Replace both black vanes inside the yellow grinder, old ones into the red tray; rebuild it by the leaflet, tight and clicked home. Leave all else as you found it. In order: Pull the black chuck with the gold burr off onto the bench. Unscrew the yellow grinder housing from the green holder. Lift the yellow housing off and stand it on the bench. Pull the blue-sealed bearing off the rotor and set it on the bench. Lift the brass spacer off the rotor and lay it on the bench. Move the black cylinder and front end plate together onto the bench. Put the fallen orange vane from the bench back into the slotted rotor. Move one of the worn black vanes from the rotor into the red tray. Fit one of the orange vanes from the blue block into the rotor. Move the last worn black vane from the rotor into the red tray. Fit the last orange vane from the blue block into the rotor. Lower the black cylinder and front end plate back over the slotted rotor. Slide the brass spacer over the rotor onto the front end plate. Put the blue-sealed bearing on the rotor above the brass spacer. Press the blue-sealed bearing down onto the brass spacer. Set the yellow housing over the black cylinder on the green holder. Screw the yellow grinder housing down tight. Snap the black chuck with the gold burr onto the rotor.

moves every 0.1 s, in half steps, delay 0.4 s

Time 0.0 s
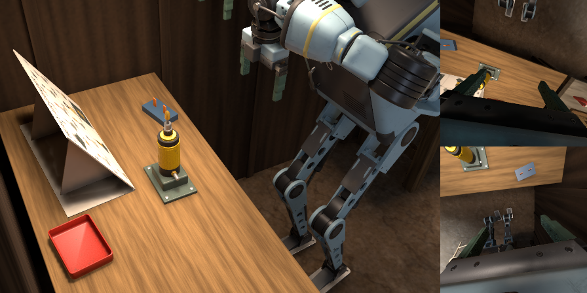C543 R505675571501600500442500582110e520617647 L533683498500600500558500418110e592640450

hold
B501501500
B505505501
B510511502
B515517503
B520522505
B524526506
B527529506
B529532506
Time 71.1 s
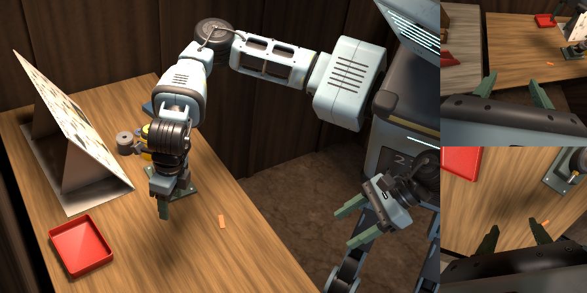C543 R482736448500600500532500595064e504670521 L574716419430571489484500599068e654651364

R491476608500552500460
R489478612503552499461e546582554
R490478614503554499500e549546557
R490480616503552499500e548516559
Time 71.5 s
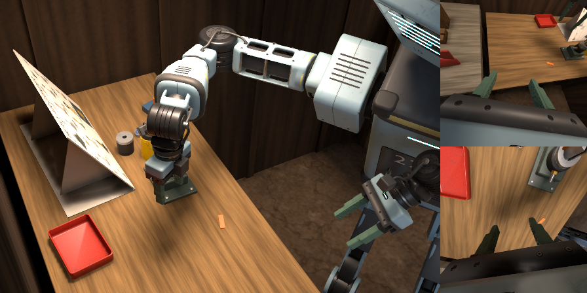C543 R481732459500600500556500583063e507679529 L574716419430571489484500599068e654651364

R490484616502552501500e550504560
R489492612502554501500e550494558
R490504593502550501500e545488550
R492514570502542501500e538482540
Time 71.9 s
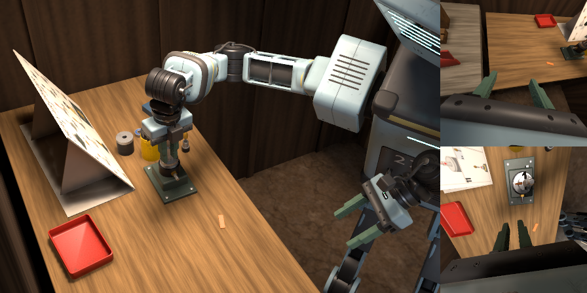C543 R479727483500600499583500555018e517697543 L574716419430571489484500599068e654651364

R495524541503528499500e527480530
R498530516500516500500e513480516
R499522504500508500500e507486509
Re503496503
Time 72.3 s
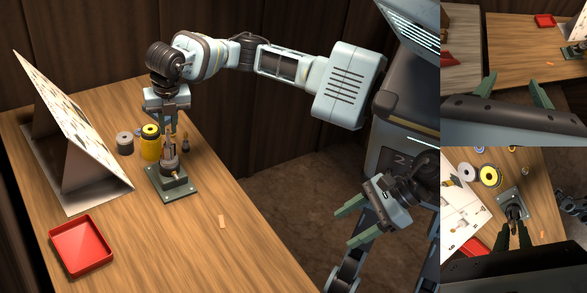C543 R477727504500600500598500520018e528697555 L574716419430571489484500599068e654651364

hold
hold
R500476500e497488501
R500454500500500500508e492474499
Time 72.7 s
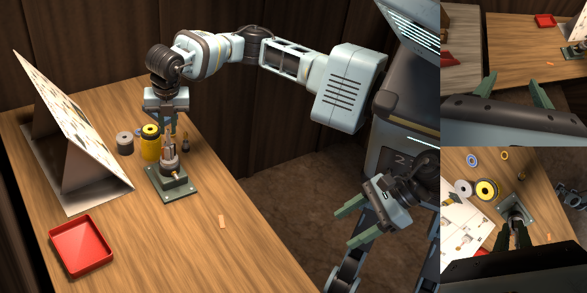C543 R476731508500600500600500509018e532694559 L574716419430571489484500599068e654651365

R507442494496498500500e496480500
R512442485488498498500e496492499
R527458470478498496500e508496507
R542478452472498496500e517502513
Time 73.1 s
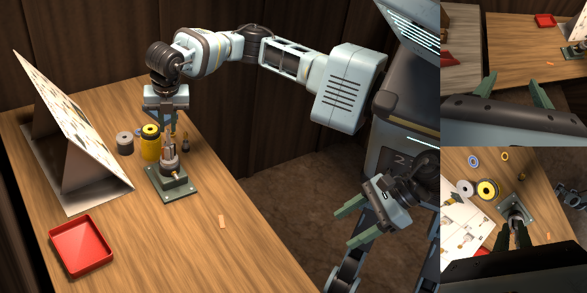C543 R476728508500600500600500509018e532693559 L574716419430571489484500599068e654651365

R559502435467498496500e528520517
R571524422461498496500e539532521
R575544415459498495500e545540522
R575560415459496495500
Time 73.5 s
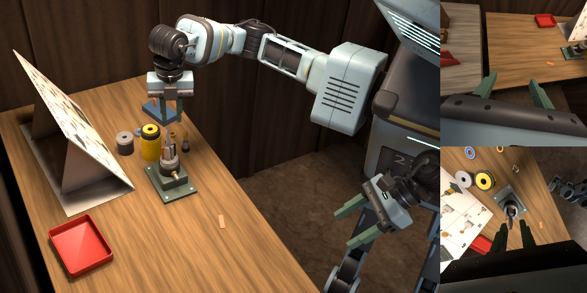C543 R480718503502599488599499510026e532690560 L574716419430571489484500599068e654651364

R571572420461496496500
R567578427465498495500
R557584436467498496500
R546588447471498497500
